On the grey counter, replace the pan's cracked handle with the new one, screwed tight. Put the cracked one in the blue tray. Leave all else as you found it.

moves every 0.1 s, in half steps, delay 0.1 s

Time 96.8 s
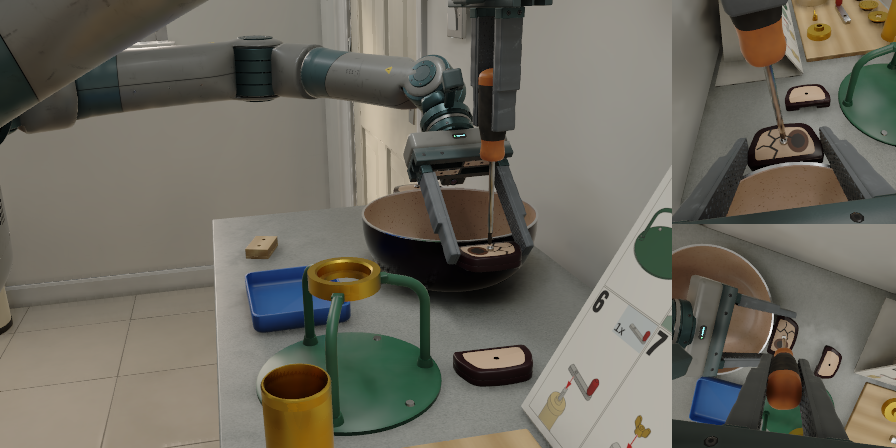C519 R542538441500600499534499406028e494478371 L543576440514564425402500481081e465528542

R498498499501644498500e488478514
R498498499501644498500
R496496499501646498500e484476517
R498496499502618499500
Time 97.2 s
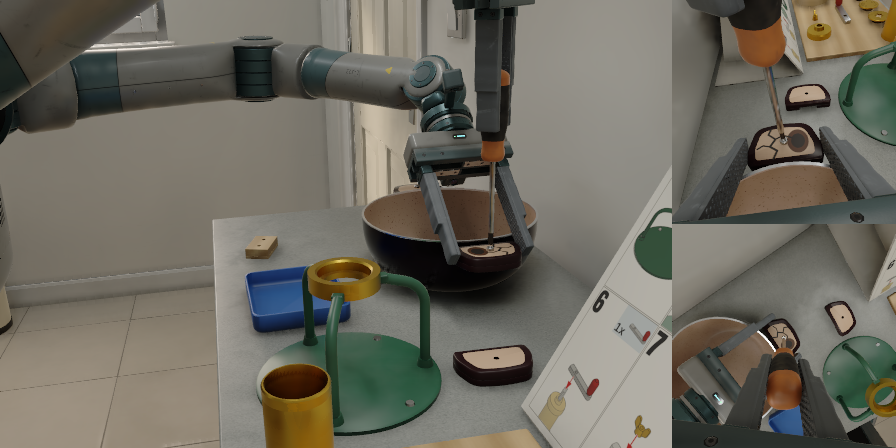C519 R543538441500600499439500421028e492473372 L543576440514564424402500481081e465528542

R498496499500570500500
R497498497500528500500
hold
hold
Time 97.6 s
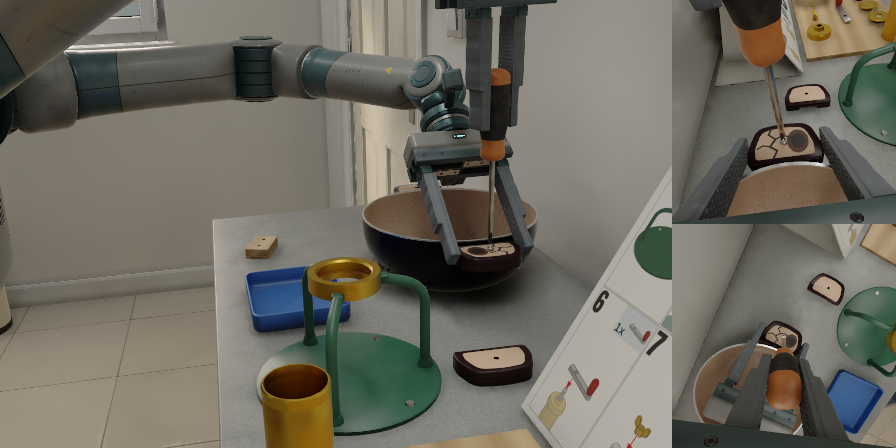C519 R542538441500600499412500453028e490470373 L543576440514564424402500481081e465528542

hold
R498504501500538500500
R500510500500570500500e496496516
R500510500500552500500
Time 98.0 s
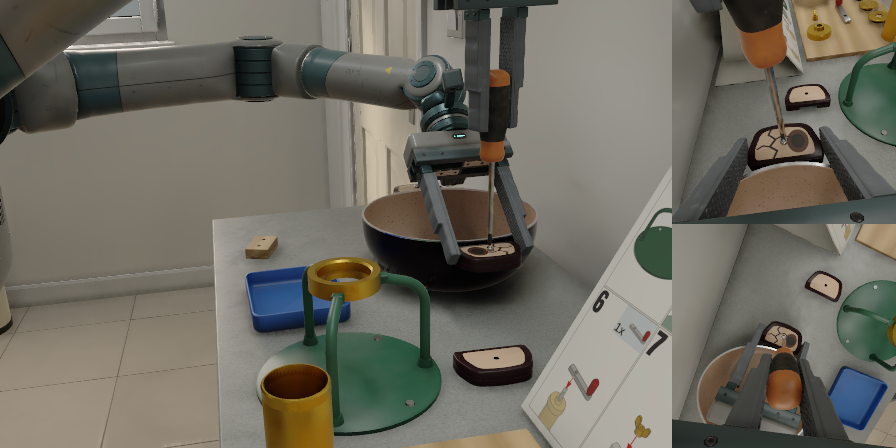C519 R542538441500600499407500464028e490470373 L543576440514564425402500481081e465528542

R498504499500500500500
R498502499502434499500
R497502497502390499500e520530490
R499500496501366502500
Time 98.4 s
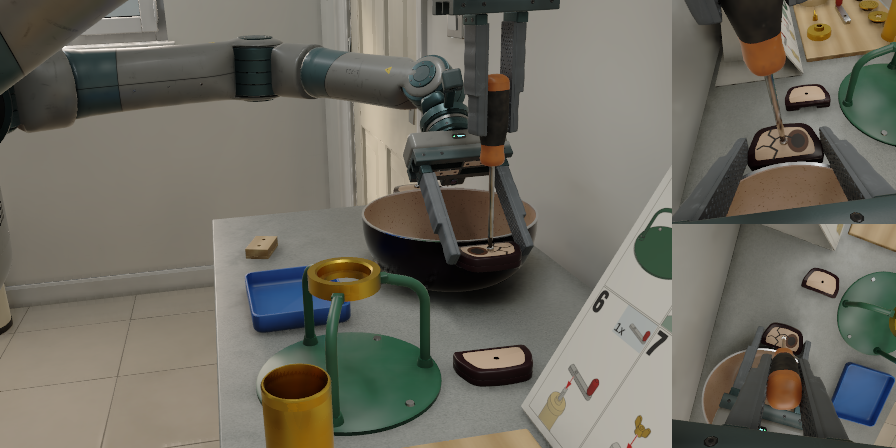C519 R542539441500600499410500457028e490470374 L543576440514564424402500481081e465528542

R499500498501356502500e519534494
R499500498501354502500
R499500498501354502500
R498500499502356499500e519532494
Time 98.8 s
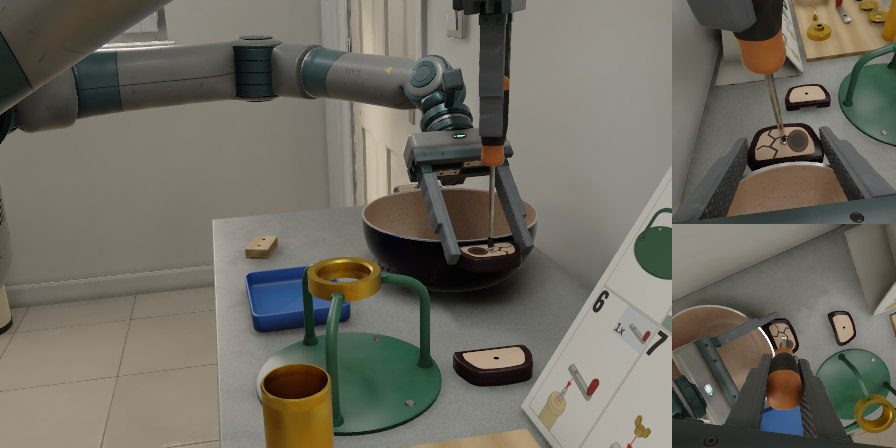C519 R543539441500600499474499403028e493474372 L543576440514564424402500481081e465528542

R498500499501358502500
R498500499501360502500e512528498
R498500499501362502500
R499500498501362502500
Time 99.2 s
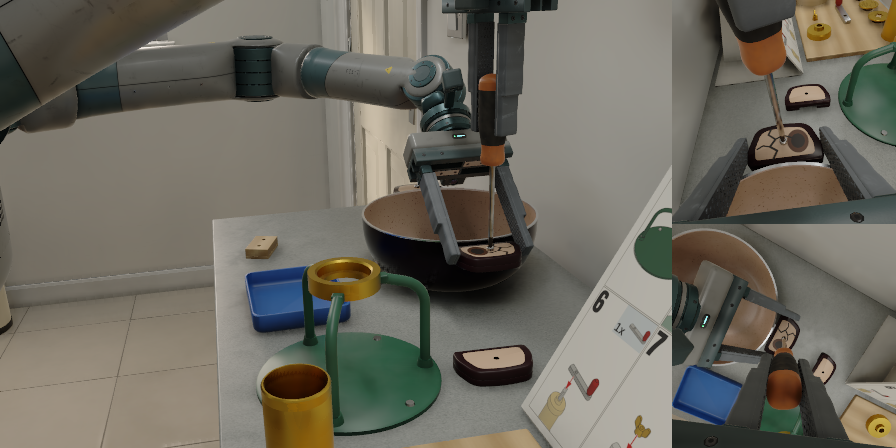C519 R543539441500600499558499418028e495479371 L543576440514564424402500481081e465528542

R499500498501362502500e513530500
R499500498501362502500
R498500499502362501500e511524501
R498500499502362499500
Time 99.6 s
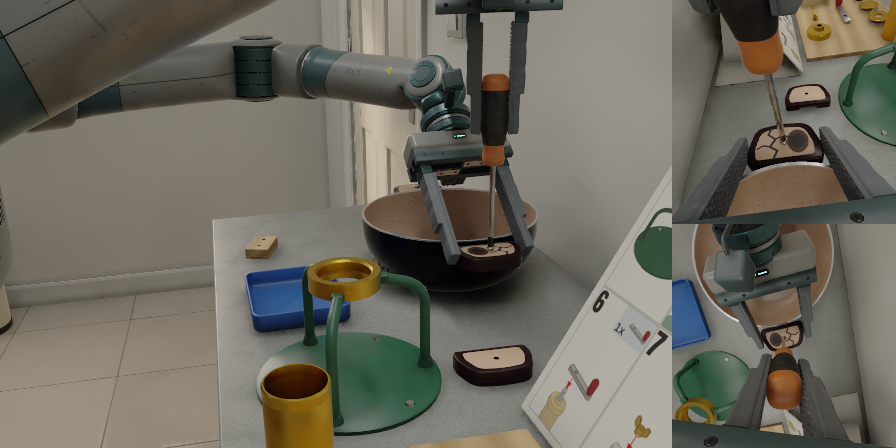C519 R543539441500600499599500490028e497483370 L543576440514564425402500481081e465528542

R498500499500362500500e509524501
R498500499500362500500
R498500499501362502500e508522506
R498500499501362502500
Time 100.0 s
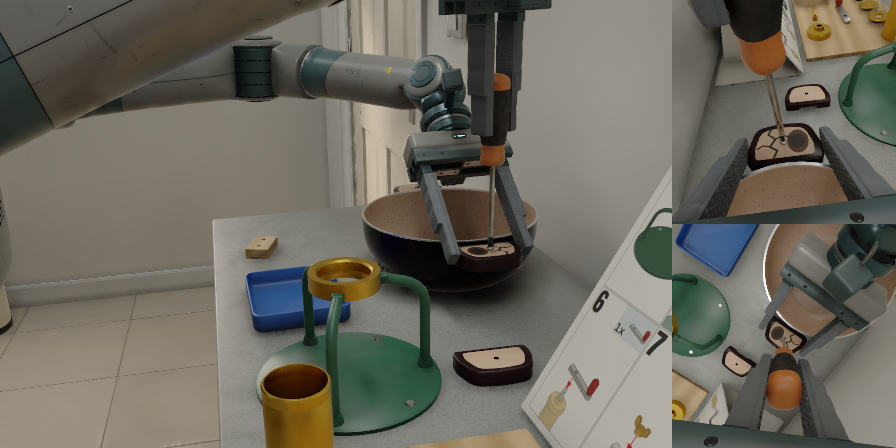C519 R543539441500600499573500569028e499487370 L543576440514564424402500481081e465528542

R498502499501362502500e509522508
R498502499500362500500
R498500499500362500500e506518505
R498498499501384502500
